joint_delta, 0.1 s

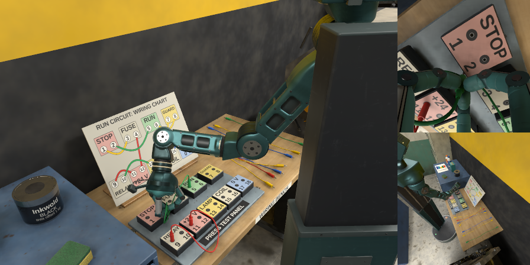R joints -80 27 69 40 -93 94, 89 455 58, 0 0 -100, 98 -19 0, 8, tips 0 -13 136, 8 5 133, -13 7 136. Torso joints 775. Base. Camera -655 310 757, 87 3 -48, 1 -100 -4

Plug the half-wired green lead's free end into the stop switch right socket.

R505512483500502492492t500505497i499500500m505495496 B500500500
